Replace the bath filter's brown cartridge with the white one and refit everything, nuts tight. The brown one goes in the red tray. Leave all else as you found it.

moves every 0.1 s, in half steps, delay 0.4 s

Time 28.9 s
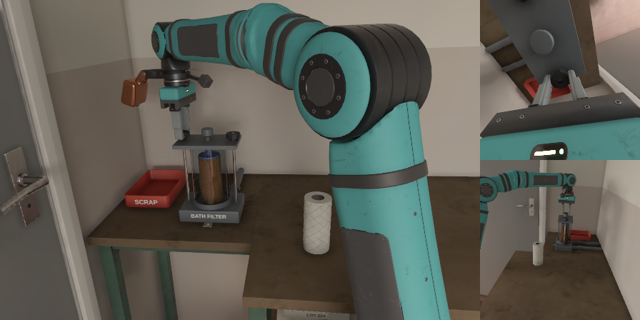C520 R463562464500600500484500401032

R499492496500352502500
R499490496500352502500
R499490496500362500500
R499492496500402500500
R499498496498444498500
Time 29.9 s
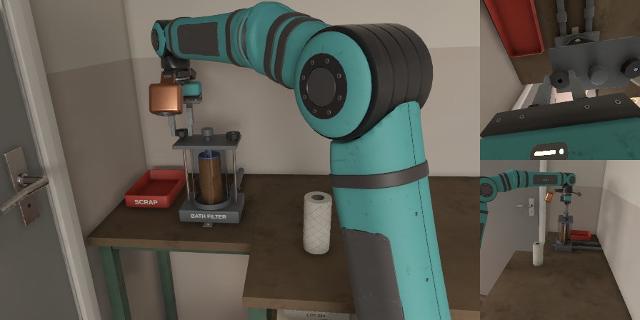C520 R463561464500600500600500497032

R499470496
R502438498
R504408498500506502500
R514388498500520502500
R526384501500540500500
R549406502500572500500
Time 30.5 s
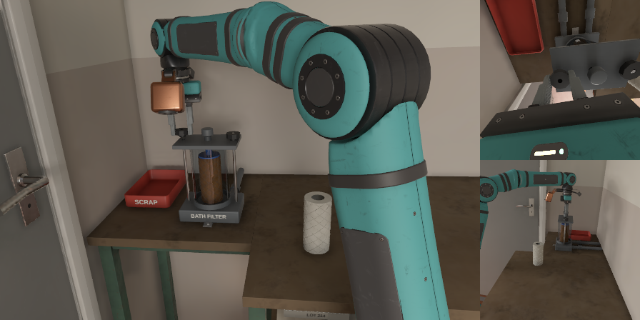C520 R463560464500600500600500500032

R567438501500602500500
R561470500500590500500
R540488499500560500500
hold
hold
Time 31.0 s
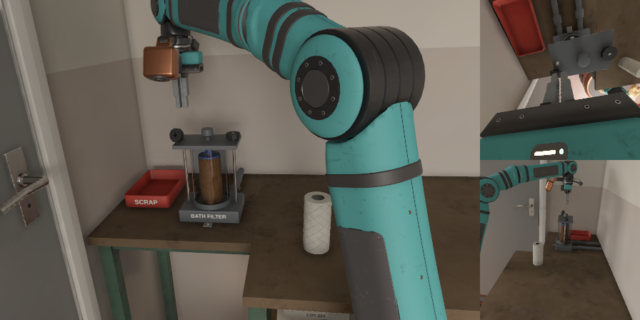C520 R465543464500600499599500488006

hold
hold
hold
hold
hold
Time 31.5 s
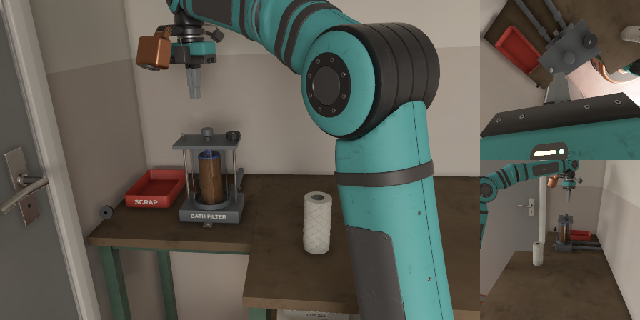C520 R473538465500600499584500446000

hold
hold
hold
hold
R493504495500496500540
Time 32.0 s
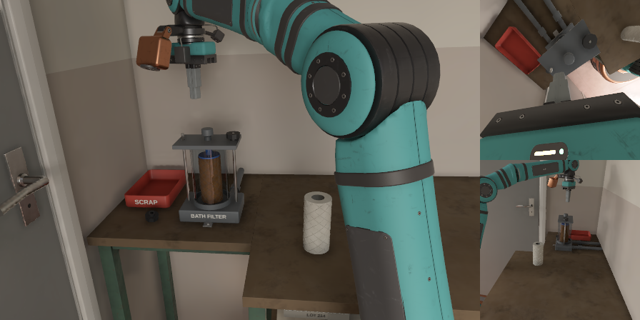C520 R473538464500600499584500446000

R481512492502492500540
R458528487502482500540
R437542480502474500523
R416558475500464500500
R401568468500458500500
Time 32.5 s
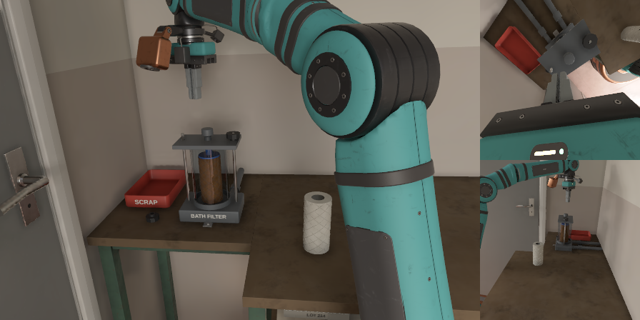C520 R473538464500600499585500447015

R395578467500456500500
R397586467500456500500
R407596470500460500500
R420608474500466500500
R439620480500474502500
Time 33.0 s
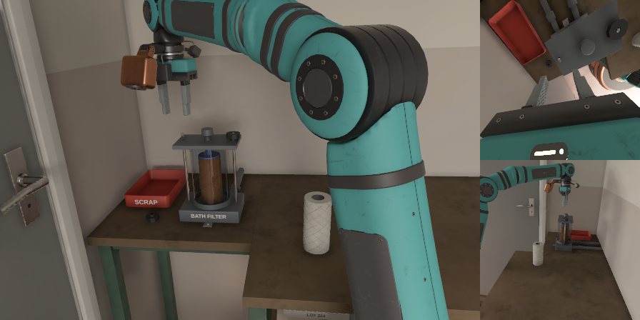C520 R459548460500600500594500465048

R454628486500482502500
R473634491500488502500
R487634494
R496628497
R502616498
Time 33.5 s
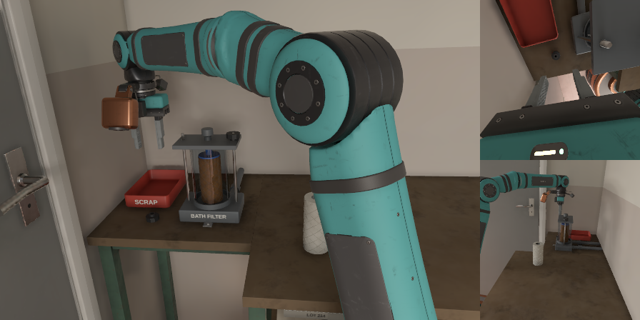C520 R442569456501600500599500488048

R502590498
R502562498
R502534498
hold
hold
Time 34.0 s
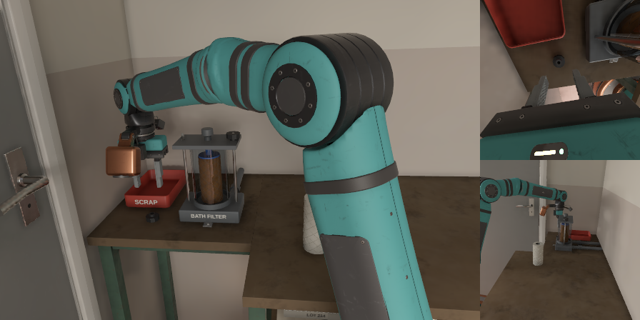C520 R439594455500600500600500492048

R502500500
hold
hold
hold
R502502500516498498504
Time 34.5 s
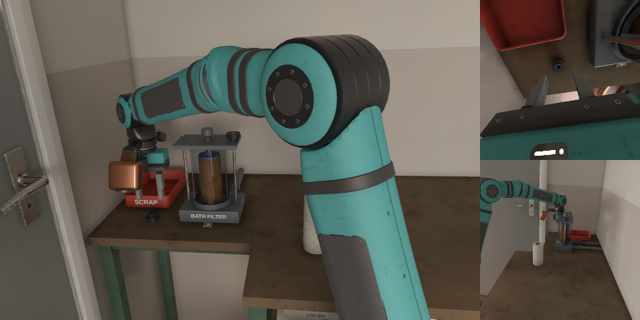C520 R439601455500600500600500492048

R500506502534498498500
R501510504554496495500
R501508506566494495500
R501512506574494494500
R501510506576494496500
R499512504576492498500
R496514502574492498500
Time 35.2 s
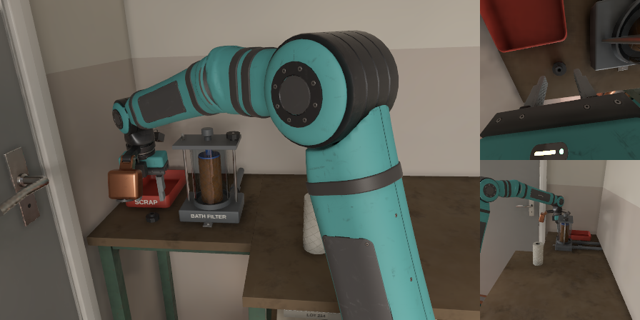C520 R439602455501599514600500493052

R496522502564492500500
R496530501552494499500
R498536498534496500500
R500538498
R502532498
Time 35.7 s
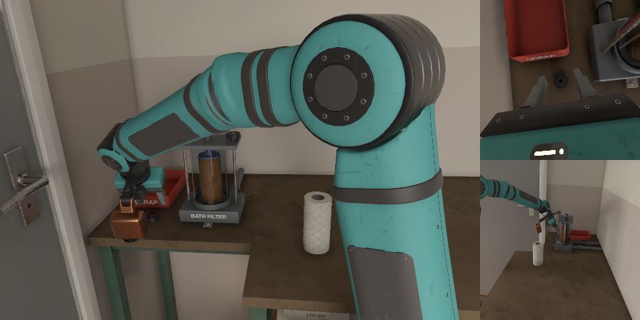C520 R439605457503581559600499496052

R502526498
R502516498
R502508500500498500460
R502502500500498500460
R502500500500500502460
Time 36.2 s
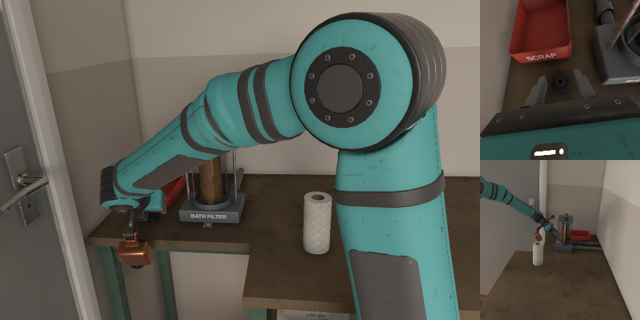C520 R439611457502564576600499498052

R502498500500500502490
R502498500500500500490
R502498500500500500490
hold
hold
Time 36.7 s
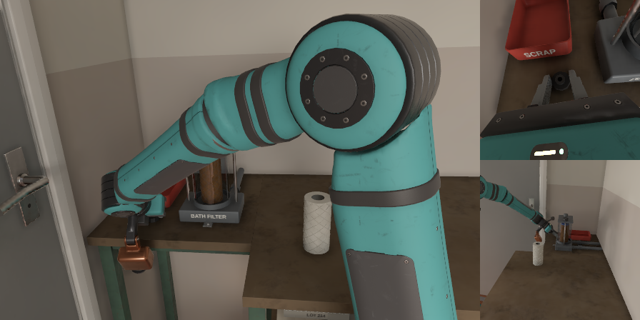C520 R439614457501564577600499499035

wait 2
R502486500
R504470498
R509438495498502502500
R518410486499506506500
R539394471498514514500
R560388452499522520500
R581390439499530526500
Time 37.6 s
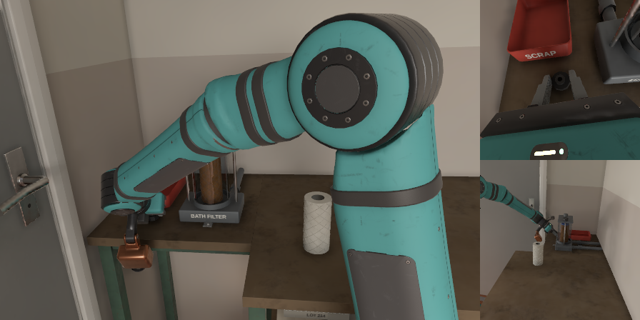C520 R439612457501564577600500499035

R592396434498536534500
R605406438498552549500
R614418445498568563500
R620438458500586575500
R617458471501596583500
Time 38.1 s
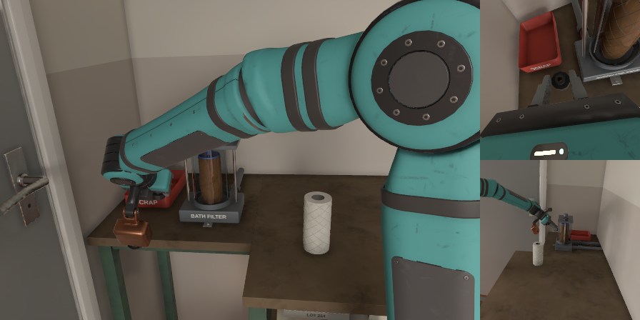C520 R448593450503565576599511487035

R613474481505602584500
R609484486507606586500
R605488488511608585500
R603492489513610585500
R602492491517610583500
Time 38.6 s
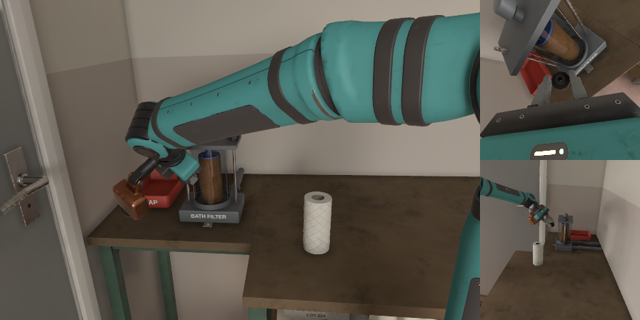C520 R467580441509568573573546449035

R600492491518612580500
R598492491520612578500
R598492491524614578500
R596492494528614575500
R594496496530614573500
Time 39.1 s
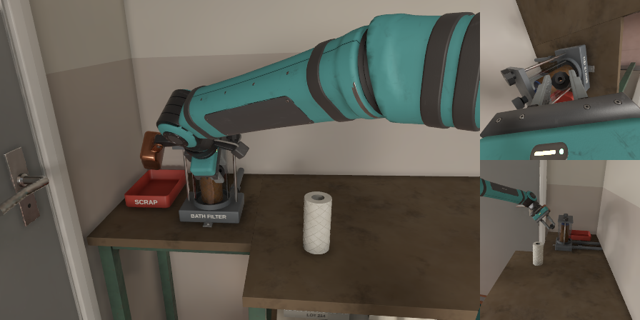C520 R490578439520572566480569431035

R598504506533614570500
R601520517533612566500
R599544536532602558500
R594568554529588549500
R585588568523570537500
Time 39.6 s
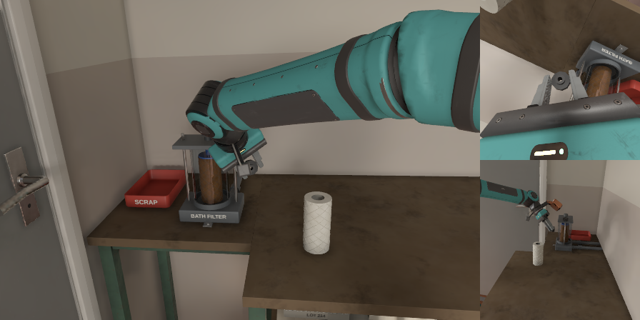C520 R508577438529575559413546485035

R576600573520556528500
R561608563514540518500
R545608549510526513500
R528590529507514507500
R514568514
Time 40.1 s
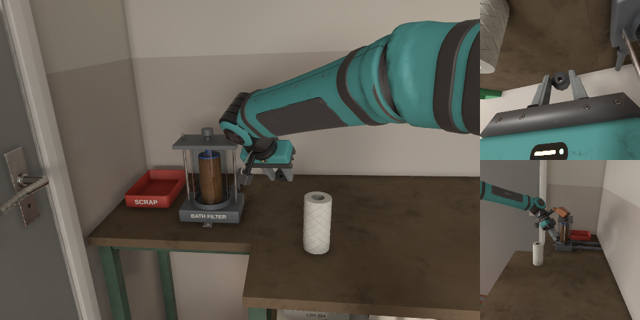C520 R526587447537577552413509548035

R504538503
R502520500
hold
hold
hold
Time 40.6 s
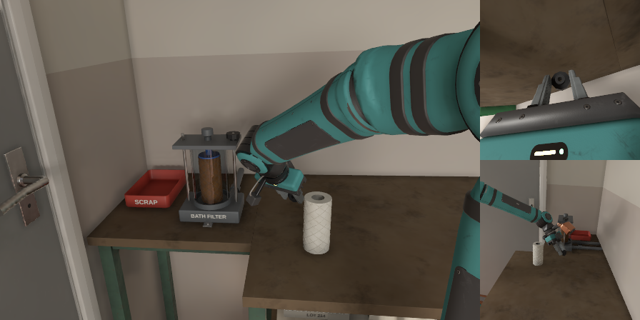C520 R533605455539577551421500561035

R500498498
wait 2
R500508498
R498520498
R498528498
R498530498
R500524498
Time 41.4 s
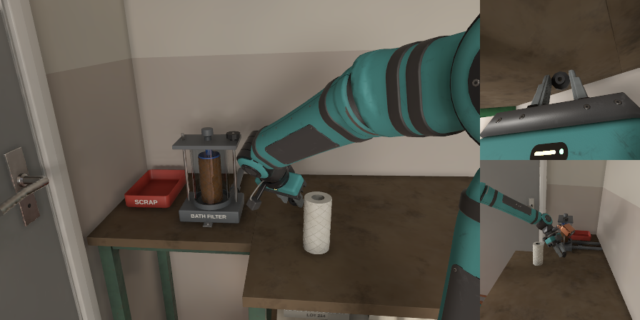C520 R534607455539576551421500561035

R500518498
R500512498
R500506498500502500521
hold
hold
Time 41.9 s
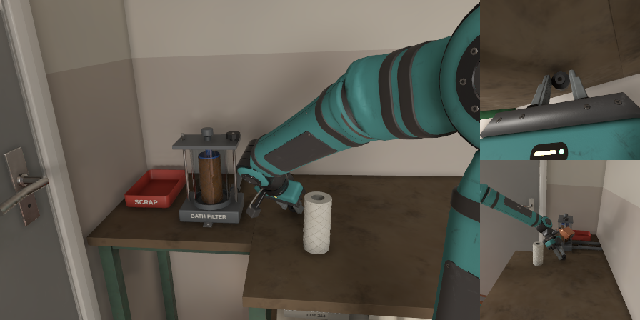C520 R533613455539576551421500561035

hold
hold
R502488498
R502476498498500500500
R502462498493498505500
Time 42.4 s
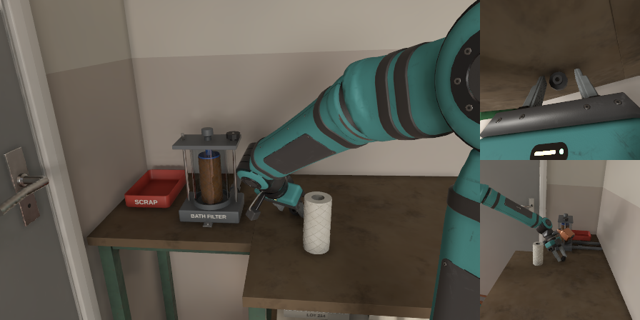C520 R533614455539576551421500561056

R500454500483498512500
R502458500471500522500
R502470502458500532500
R502482502449500541500
R502490502445500545500
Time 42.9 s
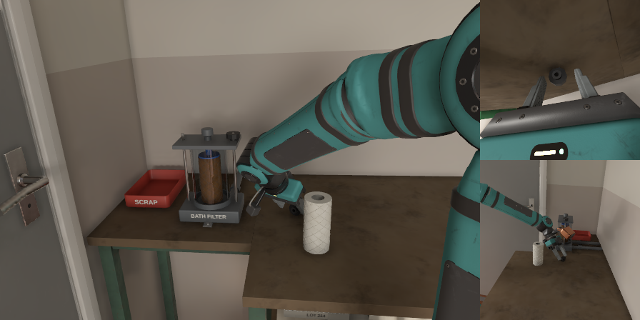C520 R533611455538578549421500561056

R500494500443500546500
R500494500441500546500
R498494500441500546500
R500494500442500548500
R500494500442500548500
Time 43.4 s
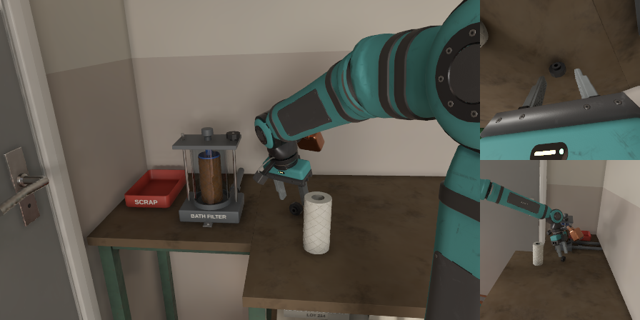C520 R534607455522594527421501561056

R500494500443500546500
R500494500447500541500
R500494500454500536500
R500494498467500524500
R500496498480500515500
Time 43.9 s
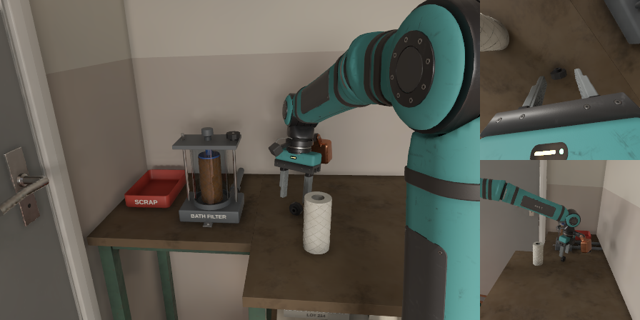C520 R534606456488598485421500561056

hold
hold
hold
hold
R503504496500500500494
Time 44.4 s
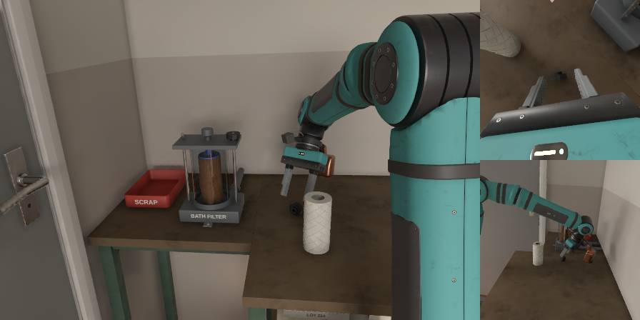C520 R534605456470587461421500561056

R507512493
R509522493
R507530493
R503532496502500500500
R501530496
R499524496
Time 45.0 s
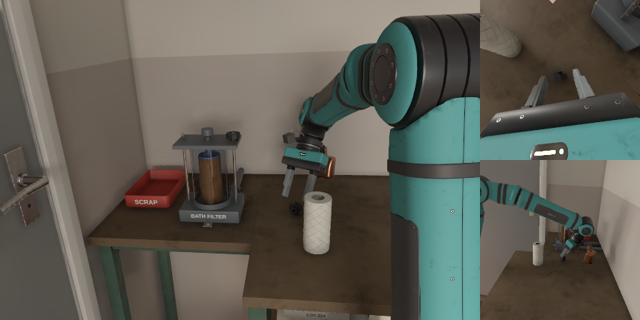C520 R534606456470586460421500561050

R500518498
R500512498
R500506498500500500460
R500500498500500500460
R500498498500500500465
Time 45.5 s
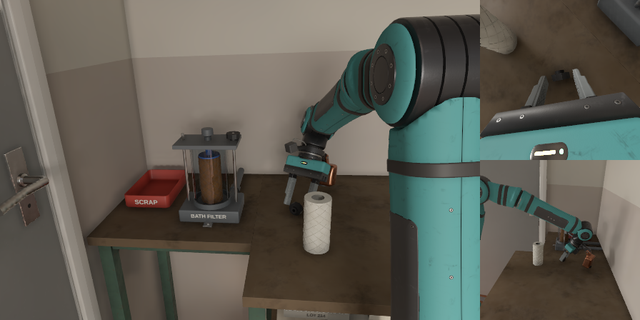C520 R535612455470587460421500561050

hold
hold
hold
R500488498505500495500
R500478498513500490500
R500468498526500481500
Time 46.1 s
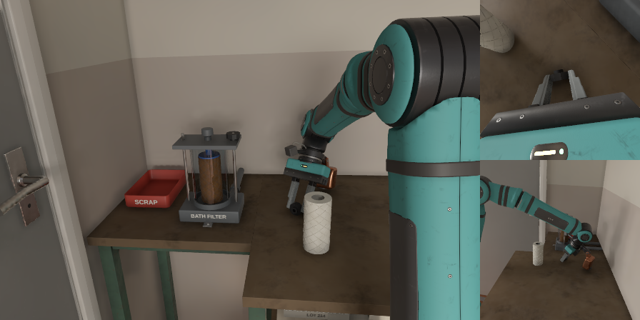C520 R535614455469587460421500561032

R500466500539500471500
R502474500551500461500
R502484502559500456500
R502490502563500454500
R502492502562500452500
R502494502562500452500
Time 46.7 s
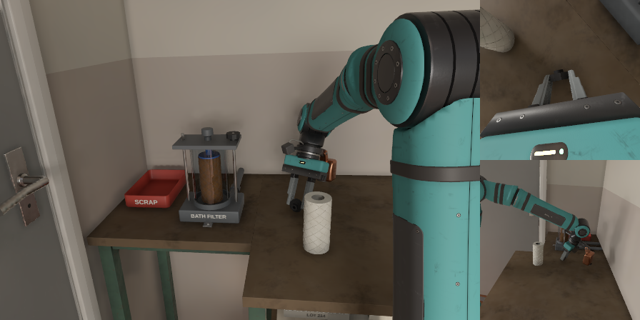C520 R535611455477592469421500561032

R500494502562498452500
R500494500564498451500
R500494500564498451500
R500494500564500451500
R500494500561498454500
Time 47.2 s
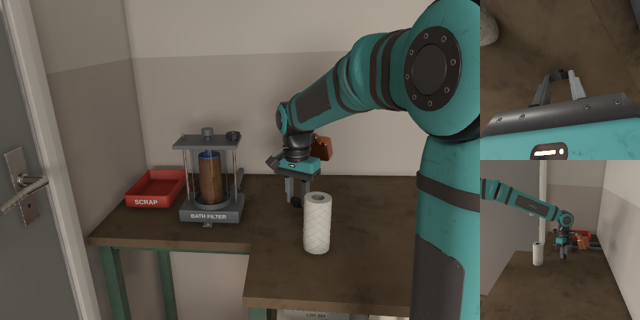C520 R536609456507599508421501561032

R498504500555498459500
R498512500546498466500
R498520500533498478500
R498522500
R500520498
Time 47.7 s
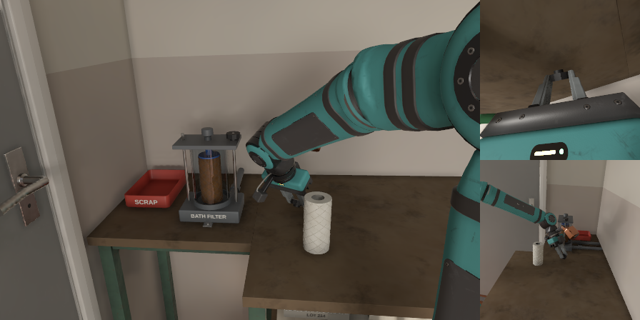C520 R537608456537580547421501562032

R500516498
R500510498
R500506498500500500516
hold
hold
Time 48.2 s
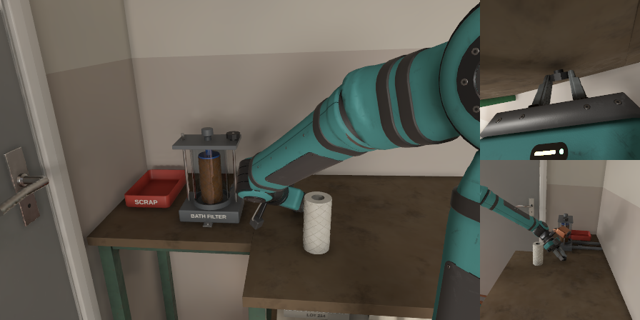C520 R536612456548562563421500561032

hold
R502498500
hold
hold
hold
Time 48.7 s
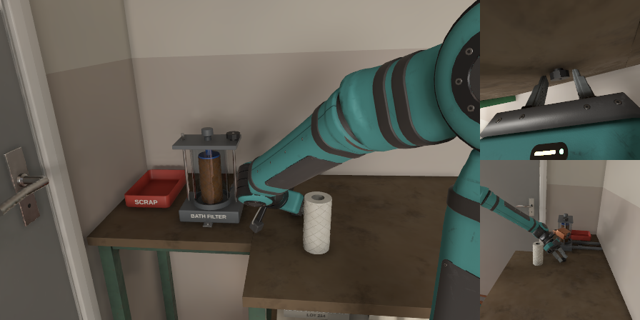C520 R536614456548561563421500561048

R500484498
R500468498498500500500
R499436496493502505500
R498406496485504512500
R493380493471510524500
R487366490458518536500
R478360485450528547500
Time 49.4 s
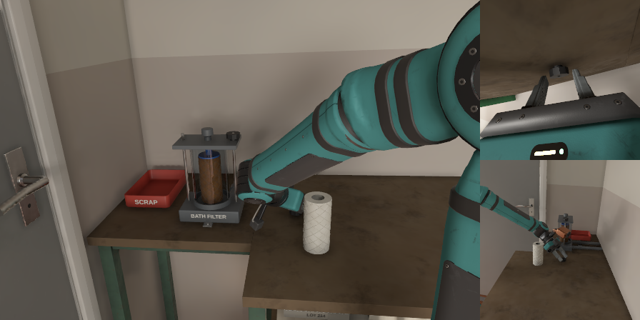C520 R536612456548562563421500561048

R467356482445536558500
R459354481444542564500
R452352484448548565500
R438356492458560564500
R425362500469574556500
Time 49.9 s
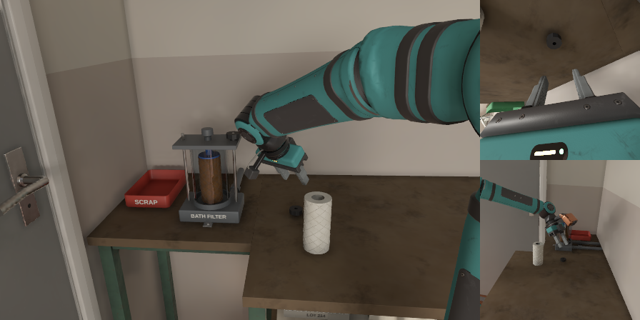C520 R534589455540582541428500569048

R405380510481594543500
R387398519489610528500
R374422526494620515500
R375444528497622506500
R390476524498606502500
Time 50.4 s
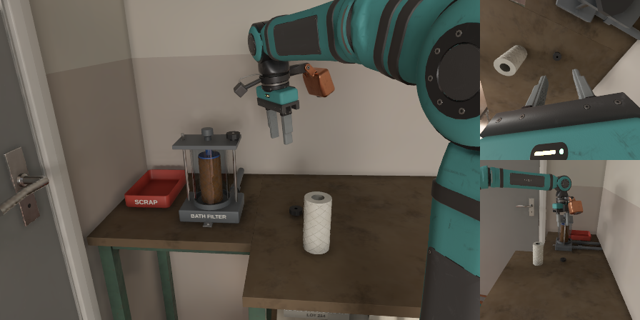C520 R525564453511599507454498589048

R412510520500586500500
R443550511500556500500
R469578506500532500500
R488580502
R496566501
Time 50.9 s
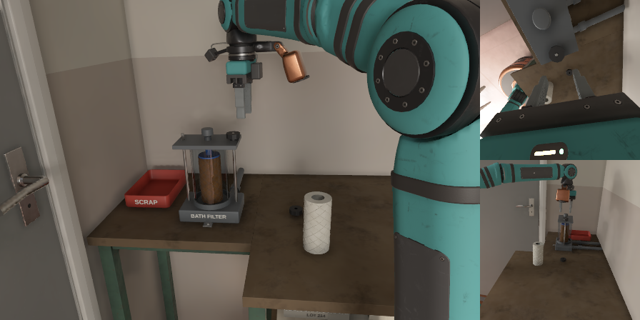C520 R501549458500600500533500595048

R498540498
R500520498500500502460
R500506498500500500460
R502500498500500500460
hold
